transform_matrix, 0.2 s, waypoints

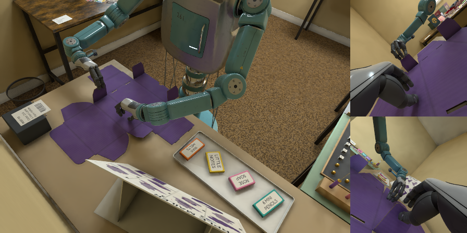R 535 -127 77, 12 65 -75, 14 73 66, 23, tips 15 27 125, 21 65 125, 4 65 125. L 537 37 24, 5 -36 -93, -15 92 -37, 20, tips 16 -30 125, 21 -65 125, 4 -65 125. Base. Camera 924 574 790, -52 -39 -76, -66 74 8
right matrix: -0.983 0.139 0.121 0.535 0.184 0.735 0.653 -0.127 0.002 0.664 -0.748 0.077; gripper: 0.023; thumb: 0.015 0.027 0.125; index: 0.021 0.065 0.125; middle: 0.004 0.065 0.125
left matrix: -0.987 -0.152 0.053 0.537 -0.161 0.917 -0.365 0.037 0.007 -0.368 -0.930 0.024; gripper: 0.020; thumb: 0.016 -0.030 0.125; index: 0.021 -0.065 0.125; middle: 0.004 -0.065 0.125
base: 0.000 0.000 0.000

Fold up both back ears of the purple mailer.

right matrix: -0.983 0.146 0.112 0.536 0.184 0.777 0.602 -0.085 0.001 0.612 -0.791 0.060; gripper: 0.020; thumb: 0.016 0.030 0.124; middle: 0.004 0.064 0.125
left matrix: -0.987 -0.151 0.052 0.536 -0.160 0.916 -0.368 0.037 0.008 -0.371 -0.928 0.018; gripper: 0.026; thumb: 0.013 -0.023 0.126; middle: 0.004 -0.064 0.125
